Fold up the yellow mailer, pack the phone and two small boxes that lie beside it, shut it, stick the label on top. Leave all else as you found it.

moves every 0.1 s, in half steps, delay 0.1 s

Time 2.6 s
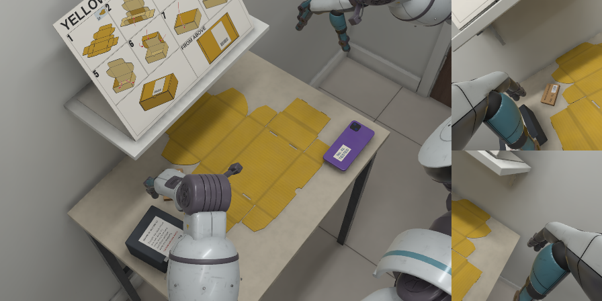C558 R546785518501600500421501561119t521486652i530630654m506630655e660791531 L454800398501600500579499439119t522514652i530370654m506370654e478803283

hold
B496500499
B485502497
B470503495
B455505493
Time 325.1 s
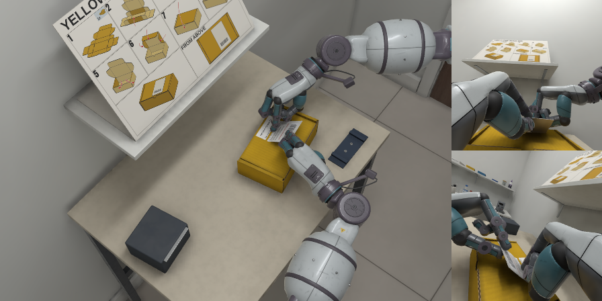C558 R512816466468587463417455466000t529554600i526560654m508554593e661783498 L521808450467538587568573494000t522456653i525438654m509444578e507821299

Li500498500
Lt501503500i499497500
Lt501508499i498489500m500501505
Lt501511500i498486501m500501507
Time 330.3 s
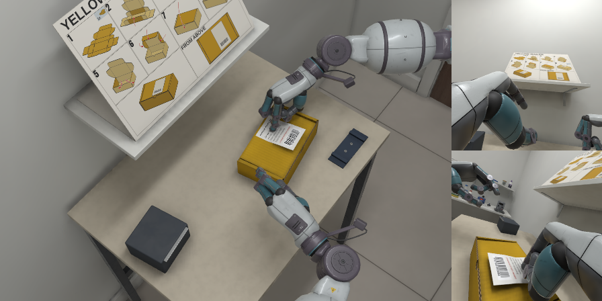C558 R512816466468587464417455466000t530554600i525563655m508554593e662783498 L507791409467537587568573495030t521477653i521407655m509445593e508796252

R516514486
R522512482i499504500
R526510483i499501500
R528510482
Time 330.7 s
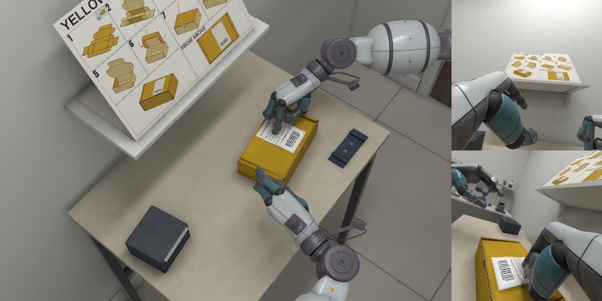C558 R515816464468588464417456466000t530555600i525567656m508554593e665783498 L507791409467537587568573495030t521477653i521407655m509445593e508796252

R529510484i500500499
R529510486
R529510484i500498499
R529510484i500498499
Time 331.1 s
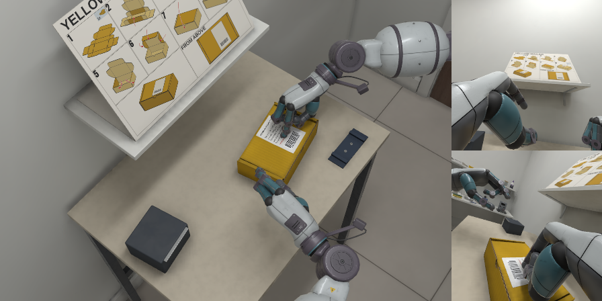C558 R521817461468588464417456466000t530555600i525566655m508554593e670783499 L507791409467537587568573495030t521477653i521407655m509445593e508796252

R529510484i500497499
R527510487i500498499
R525510486i500498499
R520510489
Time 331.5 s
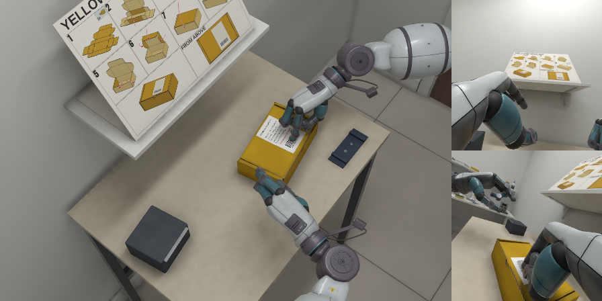C558 R526817458468588464417456466000t530555600i525563655m508554593e675783499 L507791409467537587568573495030t521477653i521407655m509445593e508796252

Ri500499499
hold
hold
R498508501
R491510505
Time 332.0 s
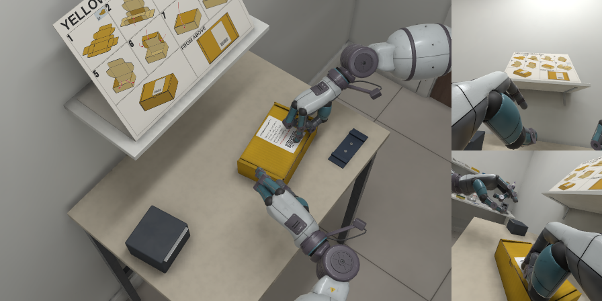C558 R527817457468588464417456466000t530554600i525562654m508554593e677782499 L507791409467537587568573495030t521477653i521407655m509445593e508796252

R481510513
R472510518
R465510522i499502500
R463510523i499503500
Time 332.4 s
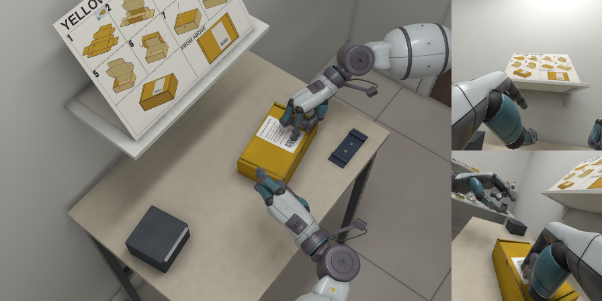C558 R525817459468587463417456466000t529554600i526560654m508554593e674783499 L507791409467537587568573495030t521477653i521407655m509445593e508796252

R461510523i499504500
R461512523i499505501
R461512521i499506501
R463512521
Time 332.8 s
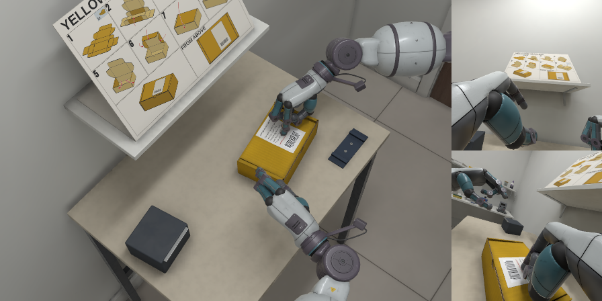C558 R518816463469587463417456466000t529554600i526560654m508554593e667785498 L507791409467537587568573495030t521477653i521407655m509445593e508796252

R464512518i499506501
R468512519
R471512516i499506501
R475512514
